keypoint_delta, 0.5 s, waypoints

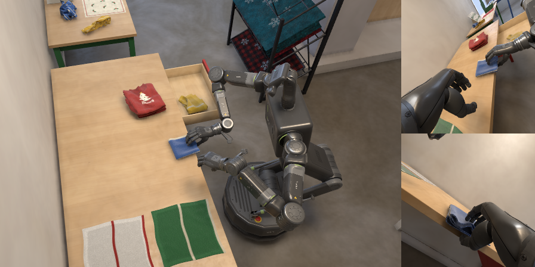R 46 1596 1180, -66 70 -27, -64 -72 -27, 38, tips 15 21 124, 21 74 125, 4 75 125, -13 73 122, -27 75 109. L 125 1460 959, -19 97 15, 75 24 -62, 40, tips 15 -20 124, 21 -74 125, 4 -75 125, -13 -75 121, -27 -77 109. Base. Camera 2383, 5 78 62, 100 -6 0

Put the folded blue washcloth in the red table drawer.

R514506506473476489497489499t500507499i500494500m500493500r500493500l499494500 L500500500t500500500i500500500m500500500r500500500l500500500 B500500500
